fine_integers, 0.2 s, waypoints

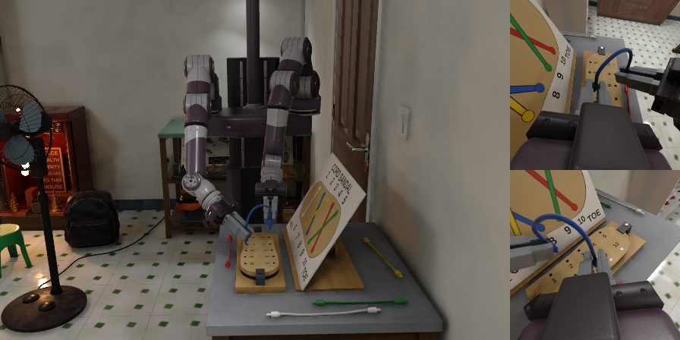R 611 -33 899, 52 69 -51, 81 -59 3, 12. L 558 37 922, 86 -7 -50, -10 -100 -2, 12. Base. Camera 1827 -19 1433, -96 1 -27, 1 100 -1
61138,-3342,89870,-21356,-11123,-12436,1215,55804,3739,92219,26942,-1466,15493,1174,0,0,0

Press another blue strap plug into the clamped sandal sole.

60938,-3339,88470,-21274,-10873,-12333,0,55604,3741,88219,26720,-1365,15458,33,6,5,-3
